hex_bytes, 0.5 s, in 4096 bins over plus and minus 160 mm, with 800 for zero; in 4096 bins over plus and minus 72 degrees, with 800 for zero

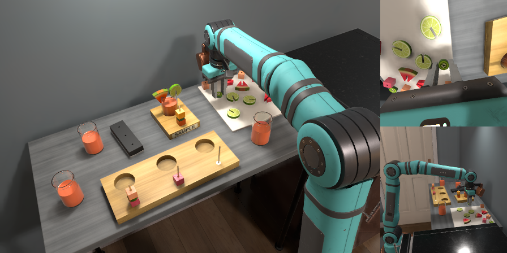R 70 688 866, 0 100 0, -88 0 -48, 25. Base. Camera 1625, -3 70 71, 100 5 0

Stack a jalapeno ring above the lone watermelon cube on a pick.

A93B1F5CC800800800CA0800800800
